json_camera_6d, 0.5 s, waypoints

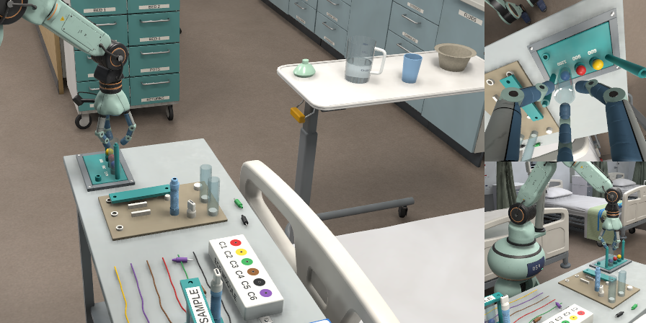R -355 -61 1895, -5 87 49, 50 -41 77, 36, tips 0 -27 146, 23 12 147, -22 13 147. Base. Camera 1018, 5 -87 -49
{"arm": {"position": [-0.355, -0.061, 1.895], "rotation": [-0.867, -0.279, 0.413, 0.496, -0.407, 0.767], "gripper": 0.036, "thumb": [0.000, -0.027, 0.146], "index": [0.023, 0.012, 0.147], "middle": [-0.022, 0.013, 0.147]}, "base": [0.000, 0.000, 0.000]}

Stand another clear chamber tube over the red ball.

{"arm": {"position": [-0.340, -0.090, 1.871], "rotation": [-0.867, -0.279, 0.413, 0.496, -0.407, 0.767], "gripper": 0.045, "thumb": [0.000, -0.031, 0.146], "index": [0.026, 0.016, 0.147], "middle": [-0.027, 0.015, 0.147]}, "base": [0.000, 0.000, 0.000]}
